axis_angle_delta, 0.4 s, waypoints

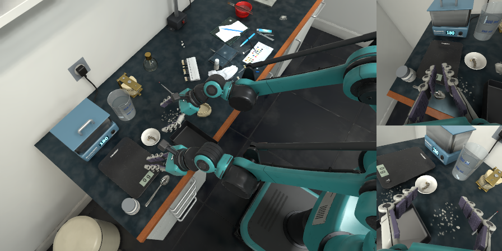R 787 119 93, 55 51 -66, 68 -73 0, 102. L 692 298 124, 69 33 -64, 43 -90 0, 16. Camera 415 401 887, 30 -34 -89, -80 -60 -4

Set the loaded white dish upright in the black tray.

right position: -1.0 4.9 -1.7; rotation: -0.10 0.23 0.97 0.9
left position: -1.7 1.7 0.0; rotation: 0.20 0.22 0.95 0.8
